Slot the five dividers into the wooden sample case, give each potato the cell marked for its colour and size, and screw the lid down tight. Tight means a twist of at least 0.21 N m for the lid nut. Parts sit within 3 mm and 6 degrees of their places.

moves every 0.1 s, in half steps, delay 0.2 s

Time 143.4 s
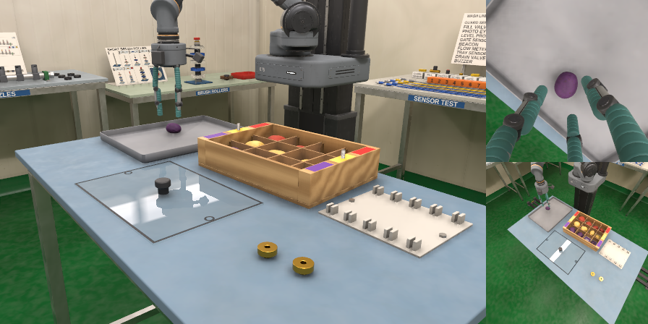C518 R445564570500600500563500422057e487449570

R500530500
R500516500
hold
R500500500
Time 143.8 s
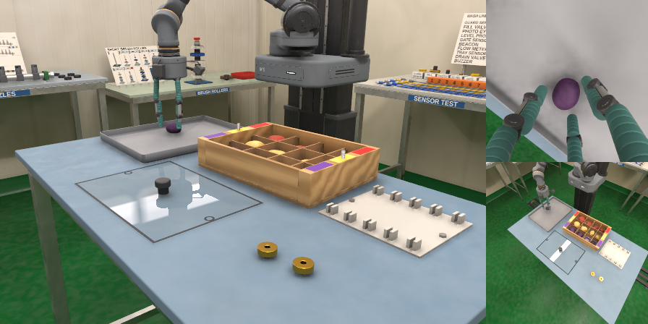C518 R445572570500600500563500422057e483453570

R500500500500500500460
R500502500500500500460
R500502500500500500460
R500500500500500500460
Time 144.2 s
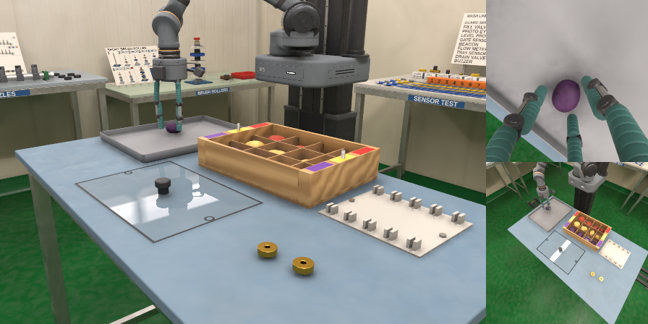C518 R445573570500600500563500422056e483454570

R500500500500500500460
R500500500500500500490
R500500500500500500490
R500500500500500500490
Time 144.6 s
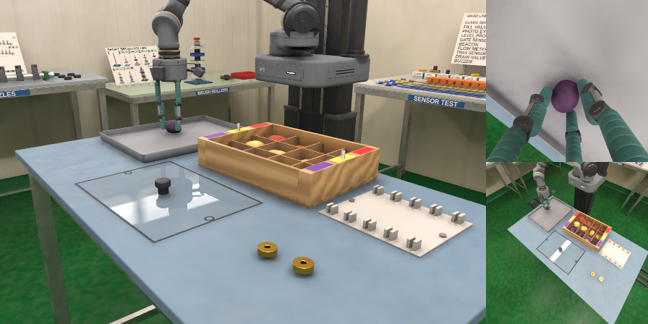C518 R445573570500600500563500422042e483454570

hold
hold
hold
hold
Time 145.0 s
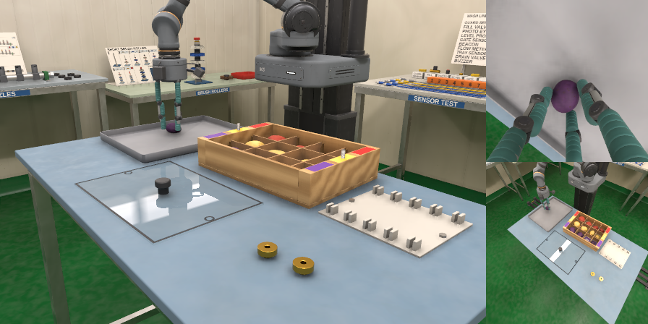C518 R445573570500600500563500422042e483454570

R501482494500504500500
R502464486500508500500
R503454470500516500500
R505452454500526500500
R504452446500530500500
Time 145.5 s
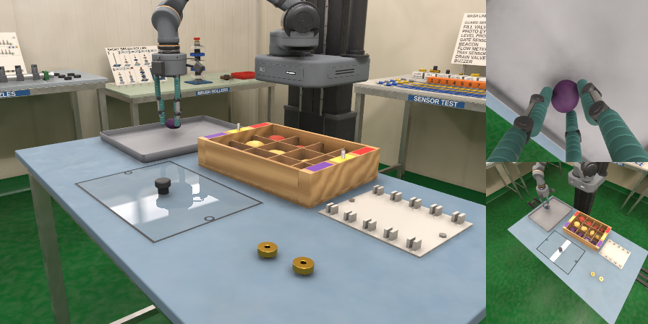C518 R445568568500600500559500419042e485452569

R504454444500532498500
R504458446500532498500
R504462448500530500500
R503472458498524500500
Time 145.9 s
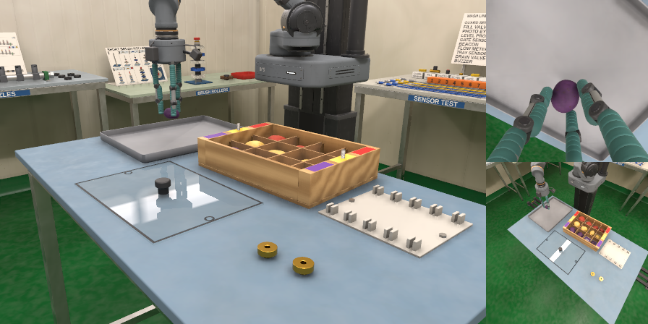C518 R446558557500600500539500408042e490447563

R501480472498516500500
R500490486498508500500
hold
hold
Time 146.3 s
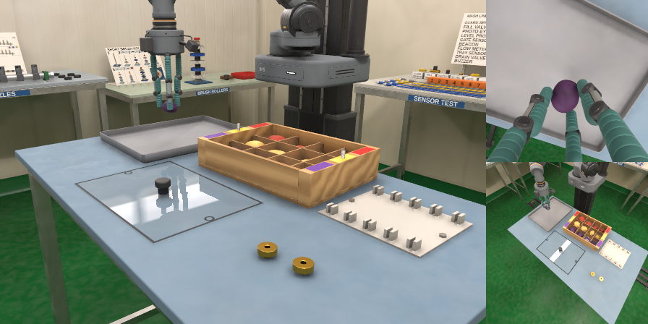C518 R446553549500600500524500403042e494445559

hold
B500503500
B500509500
B500517500
B500526500
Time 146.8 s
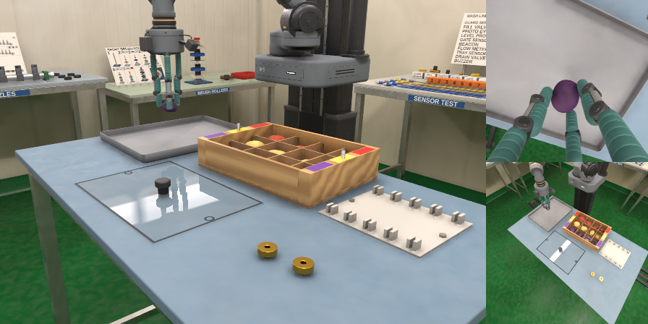C518 R446552549500600499524499403042e494445559

B500536500
R502500498 B501544500
B501550500
B500556499
